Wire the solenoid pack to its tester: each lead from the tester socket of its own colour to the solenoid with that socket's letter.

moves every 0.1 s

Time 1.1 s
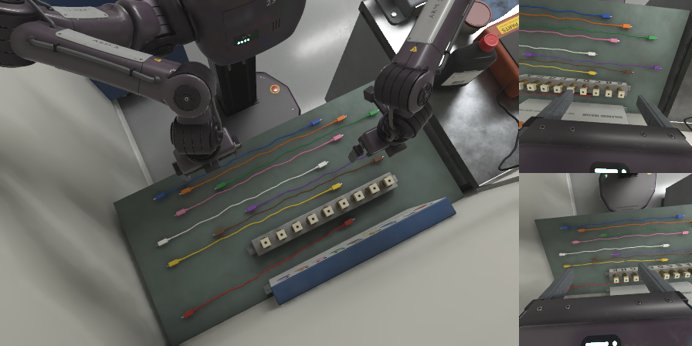C577 R474702303500600500590500544110e406624337 L569720317500600500590500544110e594636387

R500499501 L500499501
B500505500
B499515500
B499524500
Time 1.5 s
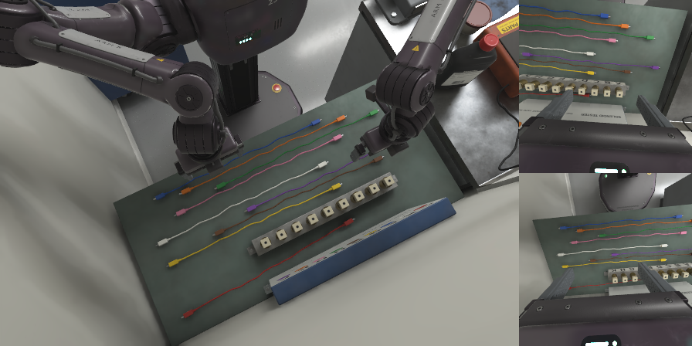C577 R476703304500600500590499544110e408624338 L571719319500600501590499544110e597636388

B499524500
L504500504 B500514500
hold
hold
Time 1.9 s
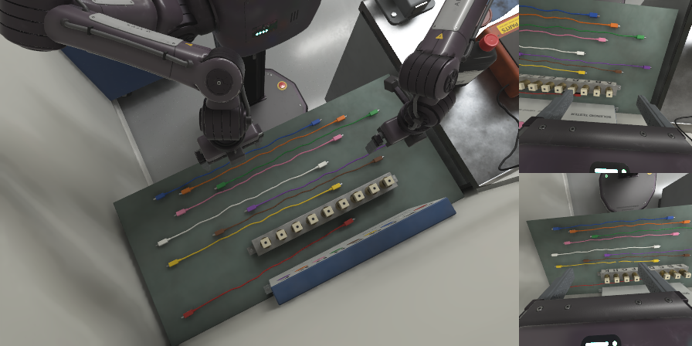C577 R484702308499600500590501544110e414624342 L579720323499600500590501544110e603636392

hold
hold
L504500504
hold
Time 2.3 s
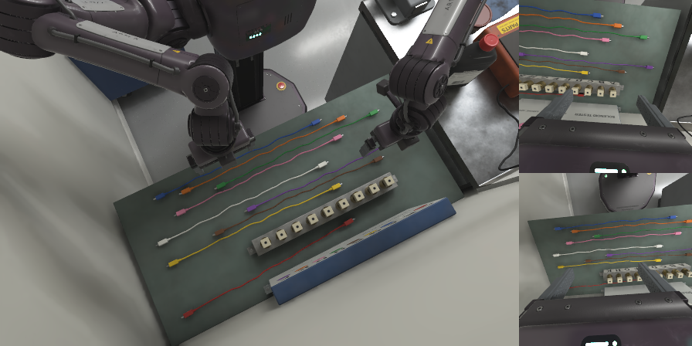C577 R481702307500600500590500544110e413624341 L577720321500600500590500544110e602636391

hold
R499500501
hold
hold
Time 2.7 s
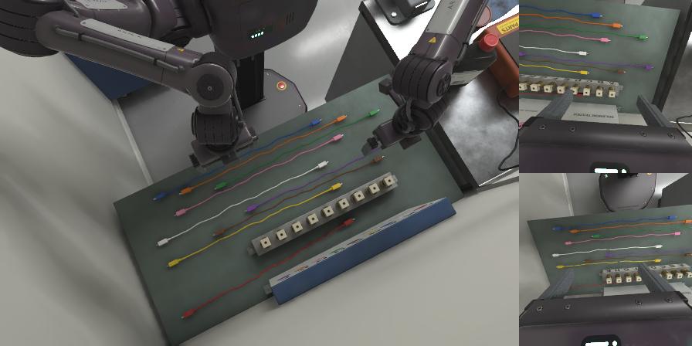C577 R482702307500600500590500544110e414624341 L577720322500600500590500544110e602636391

R499499501
R499498500
R496497497499501499500
R493496495499502498500
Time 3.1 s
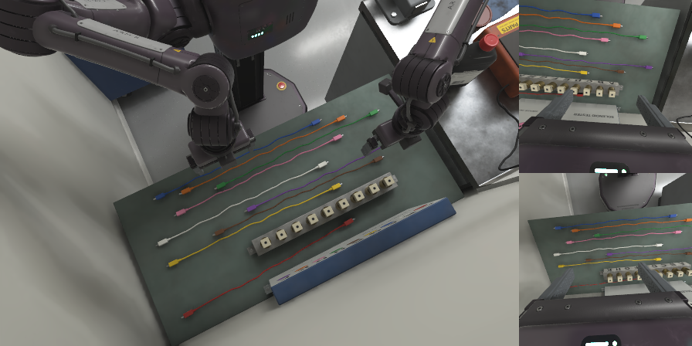C577 R481702306501600499590499543110e413624342 L577720322500600500590500544110e602636391

R490496493498502497500e493501506
R487496490498502497500e491501509
R485495489498502496500e489504508
R483494488498502496500e486506509
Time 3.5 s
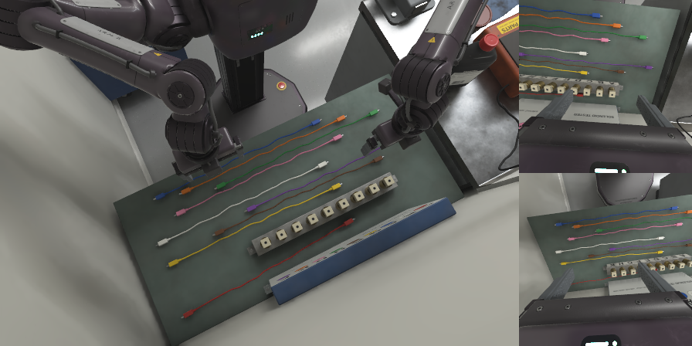C577 R475700301507600497592495540110e407626346 L577720322500600500590500544110e602636391

R480494488497502495500e485507510
R478496488497503495500e483509511
R477497488498503494500e483511511
R476498487498502493500e482513511
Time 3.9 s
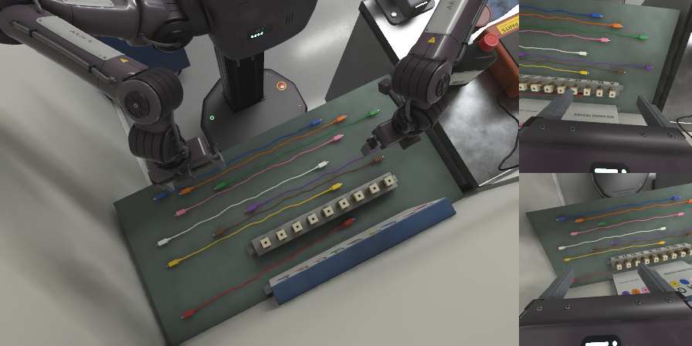C577 R465698295516599493592488537110e399630351 L577720322500600500590500544110e602637391

R476500488497501493500e481516510
R477503490498501493500e481519509
R479506491498500492500e482521508
R481509492498499491500e482524507
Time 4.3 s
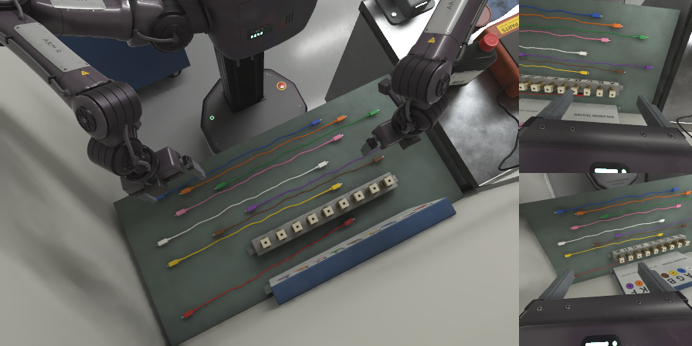C577 R455700290528596490590478537110e390639356 L577720322500600500590500544110e602637391

R484512493498498491500
R487515494498497491500
R492517495498495492500e488528499
R498520496498493492500e490531494
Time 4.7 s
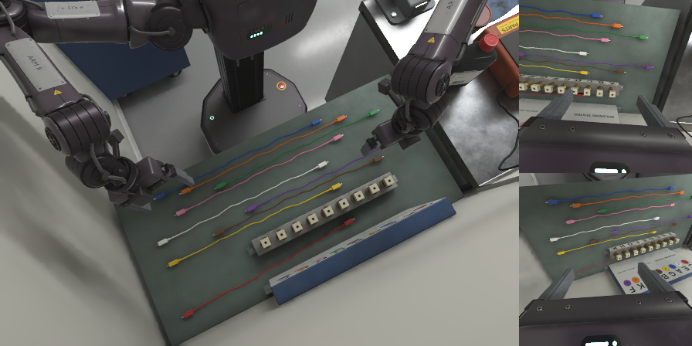C577 R450708287541590490584467544110e383652358 L577720322500600500590500544110e602636391

R503522497499492492500e492532491
R508523498498491493500e496531488
R513523499498489494500e498532484
R518522500497487494500e501530482
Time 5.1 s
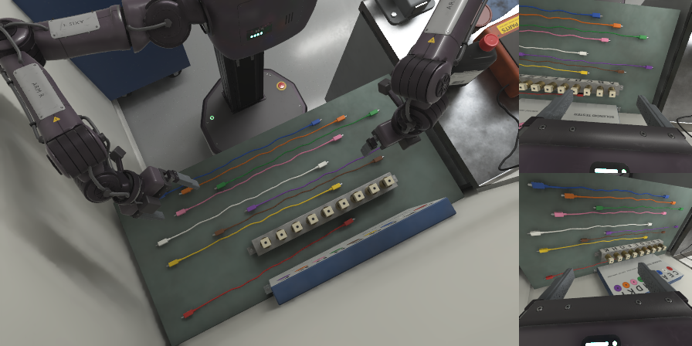C577 R454718285553585495571459557110e380665354 L577720322500600500590500544110e602636391

R522522500496486495500e504527480
R525521500496486496500e507522478
R526519502496485498500e509518475
R526517502495484499500e511515475
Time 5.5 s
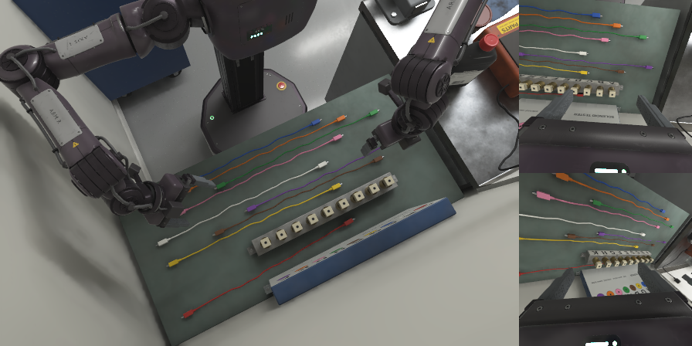C577 R465727285557582503554460574110e382675346 L577720322500600500590500544110e602637391

R526515502494483500500e513512476
R524515503494484501500e513509476
R522512502493484502500e514503477 Le498499497
R519511502493484503500e515499478
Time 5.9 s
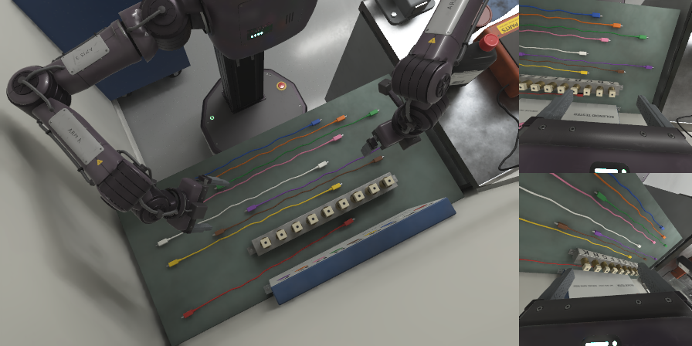C577 R475734285555583509535468588110e387679337 L577720322500600501590500544110e602636391

R518510501492483504500e517494477 Le498500498
R514509500492485505500e515492480
R509507498492486506500e515491483
R506507498493487506500e515490484
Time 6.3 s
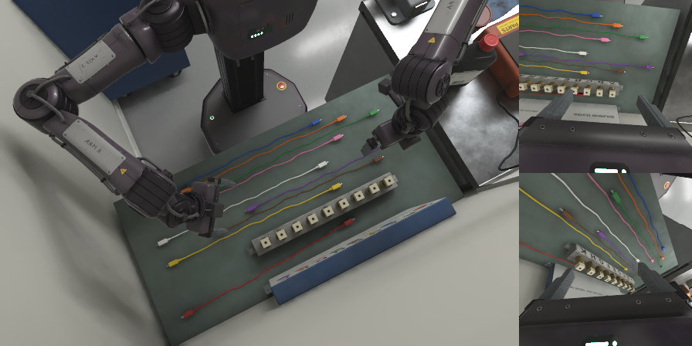C577 R480738284545589511515481597110e394675328 L577720322500600501590500544110e602636391

R503504496493489506500e513488487
R501503496493490506500e512487489
R499502495493490506500e513485490
R497502495494491506500e510486492
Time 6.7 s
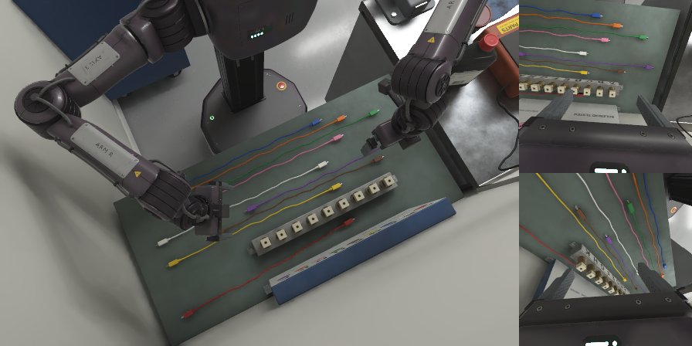C577 R480740281535593508500492600110e398670324 L577720322500600500590500544110e602636391

R496500495495493506500e510487493
R496500496495494505500e510489494
R496499495496495504500e508491495
R496499496497496504500e506492496
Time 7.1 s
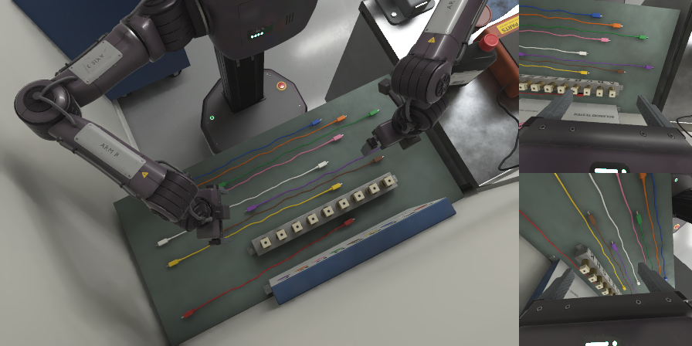C577 R478740278528596505492498600110e401665322 L577720322500600500590500544110e602636391

R497499498497498503500e506493497
R498499500498499502500
R499498501499499501500
hold
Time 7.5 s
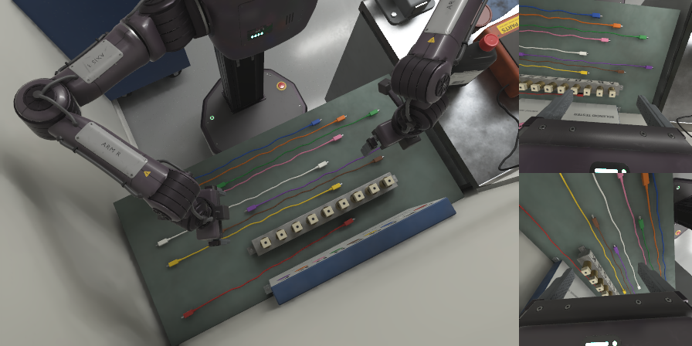C577 R477740278525597503490500599110e402664322 L577720322500600500590500544110e602636391

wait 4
R501499502
R501498503
hold
hold
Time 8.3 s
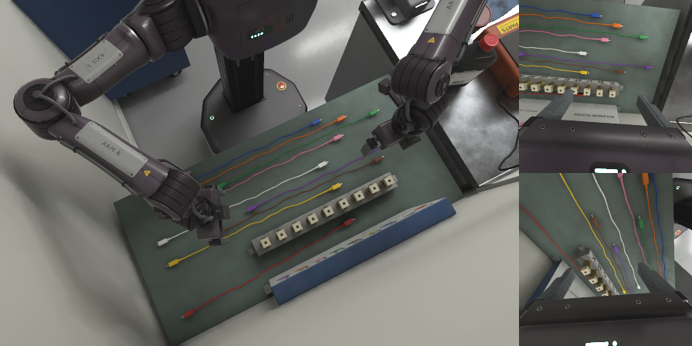C577 R478739278526597503490500599110e402664322 L577720322500600500590500544110e602636391

hold
R497501499500499501460 L498502500500502500460
R493502496499498503460 L495505499500506499460
R487504491498497506460 L492510497501510498460
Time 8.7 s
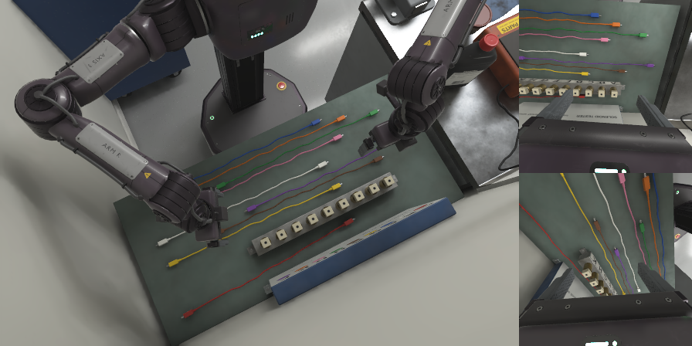C577 R475740276522597503488500599110e403663322 L575721321501600501592499538110e601636390

R483505487497497508500 L488514495502513497500
R480507485497496509500 L485516493502516497460
R479510485497495510460 L484517493501517497460
R479513486497495510460 L485517493501517497460
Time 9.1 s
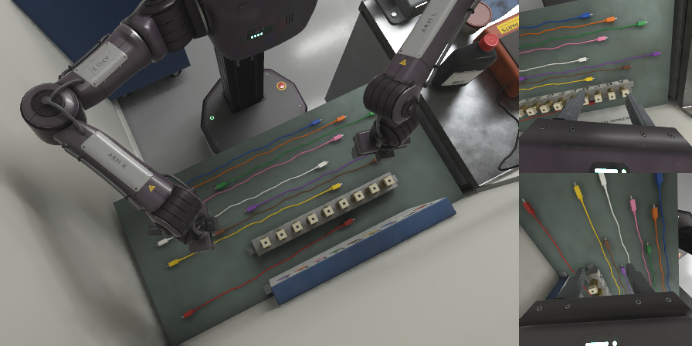C577 R466745269509600500481502598070e406662319 L569729317506600503599493515070e596637382

R480514487497495510460 L485517494502518497460
R481515487497495510460 L484517493502518497461
R482516487497495510460e515497491 L484517492501517497500
R481517486496495510473e515498491 L485517493501517497500
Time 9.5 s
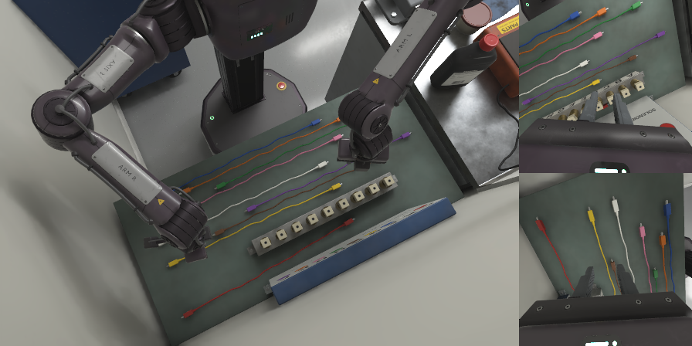C577 R458752263494600496473502596032e411661316 L562737313512599503599489487025e588639374

R481516486496495509500e514500492 L486517493502517497500
R481516487497496509500 L487518494502517497500
R482515487497496510500 L487520495501518497500
R483516488497495510500 L490521496501518497500e481507486
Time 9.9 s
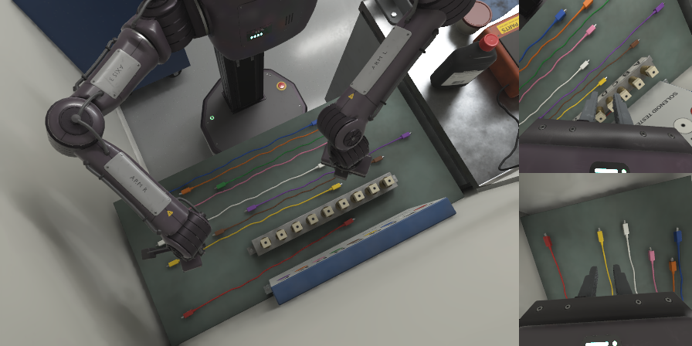C577 R449760256480598491466502594026e416662313 L556746310518598502591485461025e580643368

R483518489496495510500 L493523497502517497500e482508487
R485520491496495510500e512514491 L494523498502517497500e484510488
R487522493497495509500e509522492 L494523498501517497500
R490521496497496508500e509521493 L494523498501517497500e489516489
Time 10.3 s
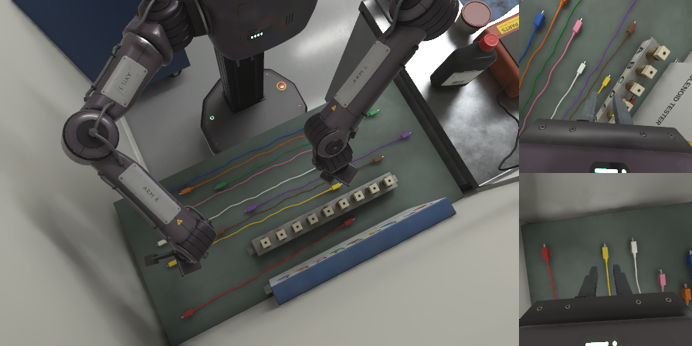C577 R443768252469594485459501591026e421667310 L553755309522598500579483441025e573646363

R492518498497497507500 L496523498502518497500e494520489
R495511499498497505500 L501523499502518497500e498522490
R498505500 L504524500501517497500e500523491
L506522500501516497500e502521493
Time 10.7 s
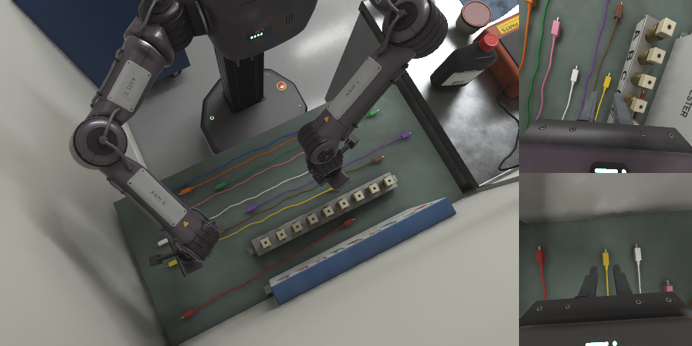C577 R441774251462591481456500590026e423671308 L553767307526596496557481420025e572655359

L506520500501515497500e502518495
L505515500501511498500e502516496
L503509501501507499500e502511498
L502503501e501506499
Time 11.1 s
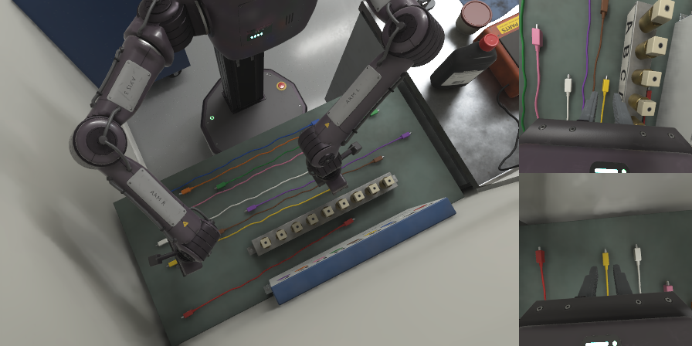C577 R441774251462591481456500590026e423671308 L555772307528596494544481412025e573661357

Le500504499
L500499501
hold
R500500501 L501500501500500500495
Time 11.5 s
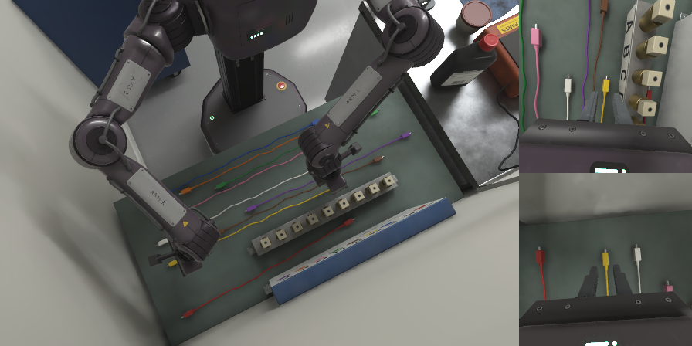C577 R441774251462591481456500590026e423671308 L555773307528596494544481412025e574661357

R498506500e502511498 L502503501500501500500
R495513499500501500500e502515498 L502507501
R492519498500502500500e505518496 L503510501
R492521497e505518497 L504513501499501500500e503514498
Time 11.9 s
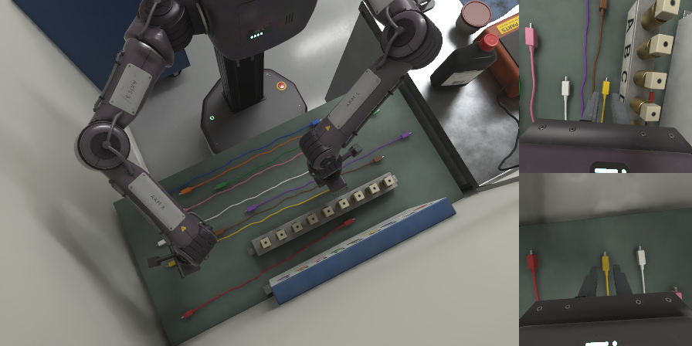C577 R438781250462591482458500591026e423676308 L556777307528596493543481411020e574663357

R493520498e504518498 L505515501e506521498
R494514499e504515499 L506515500
R496508500 L506516500
R498503501 L505516500e500519498
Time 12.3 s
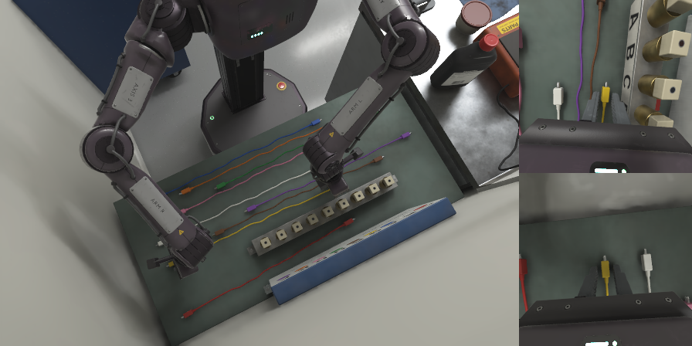C577 R436786249462591482457500591026e423681308 L558784306528596493542481411020e576670356

L503512501e504518500
L502507500e502511500
L501503500e501506500
hold
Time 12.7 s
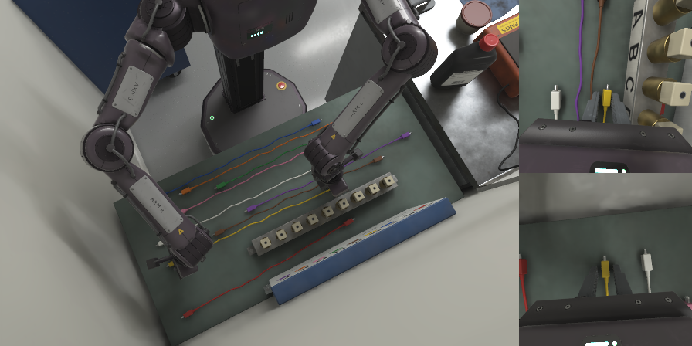C577 R436786249462591482457500590026e423681308 L559786306528596493542481411020e577674356

hold
hold
R498504501500500501474 L501503500500500500479
hold
hold
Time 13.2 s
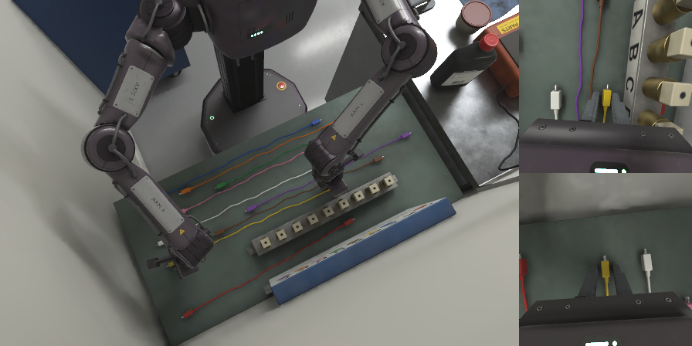C577 R436786249462591482457500590026e423681308 L559786306528596493542482411021e577675356

hold
hold
hold
hold
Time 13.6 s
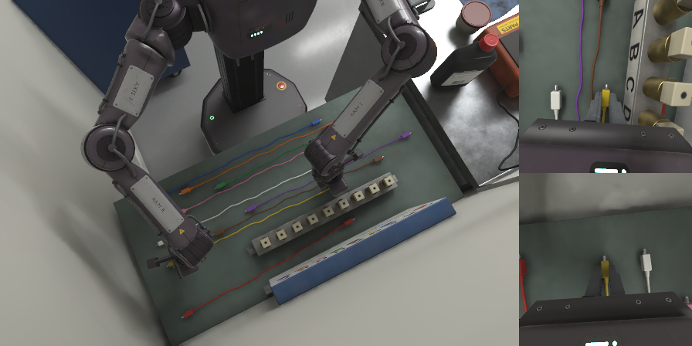C577 R436786249462591482457500590012e423681308 L559786306527596493542482411012e577675356

hold
R499501501 L500499500
R499495504 L498494502
R500485509 L494484505
R501472515 L489472509499500500500
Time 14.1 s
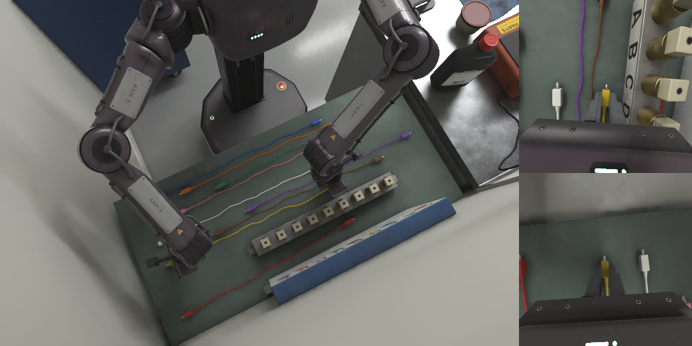C577 R436784250462591482457500590012e421680309 L557783306528596493542482411012e578672357

R502465517500497500500 L487467510497499501500
R502466515500493500500 L488469509495498504500
R501471511500488500500e483486510 L490475506493496506500
R501475508500485500500 L490480503491494508500
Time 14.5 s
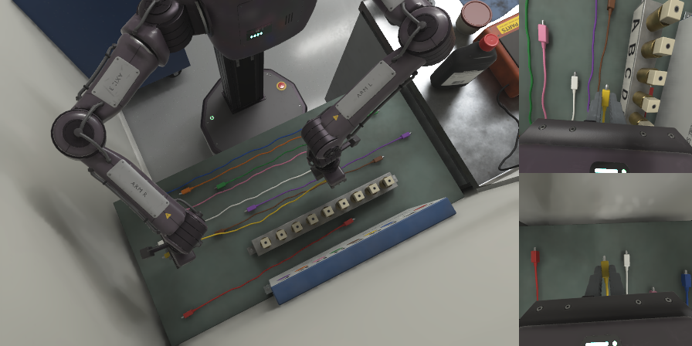C577 R436770256464591478448500585012e411673313 L552770310523596487546477414012e583665360

R501477507500483500500 L491482501489493509500e520490513
R501477507500482500500 L491482502488493510500
R501476507500481500500 L491481503488494510500
R501476507500481500500 L491481503488494509500
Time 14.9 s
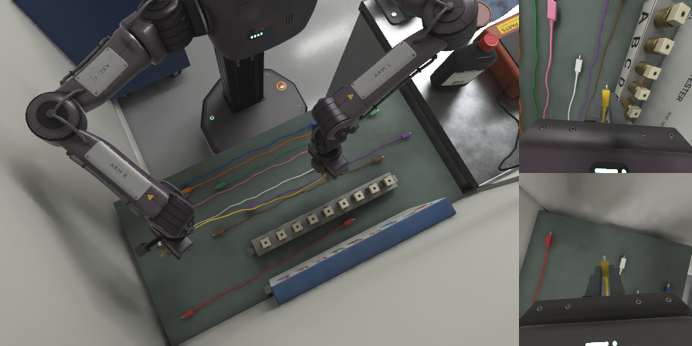C577 R437760258472591469427500568012e401671321 L548762310512595472558471424012e593661367

R501477507500482500500 L491481502488493509500
R501478507500482500500 L491481501488493510500
R501477507500481500500 L492482502488493510500
R502477507500481500500 L492481502488494509500
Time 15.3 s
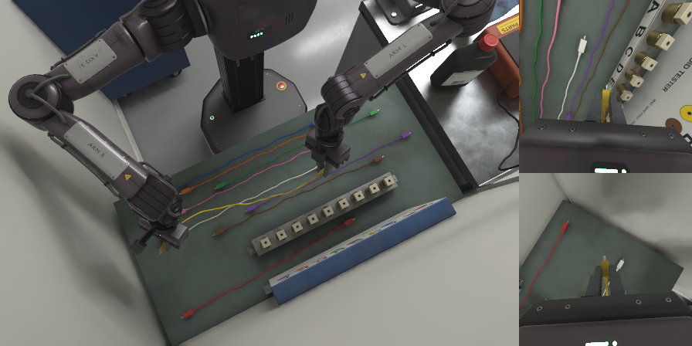C577 R437751261480591463412500548012e392673330 L544755310503591458569467435012e602660374

R502478507500482500500 L492481502488494509500e512499513
R503478505500482500500 L491482501488493510500e510500511
R506480502500482501500 L489485498488493510500
R510484497500481501500 L487489494488493510500
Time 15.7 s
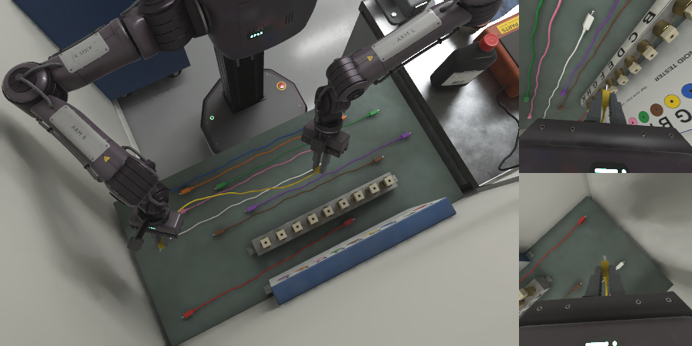C577 R439741263492591458402500518012e387676337 L539746310495580440581468450012e606660379

R513487491500481500500 L486493491487493510500
R515489488500482499500 L485494488487493510500
R517490487500482500500 L484495488487493510500e497513493
R516490487500481500500 L484494488487493510500
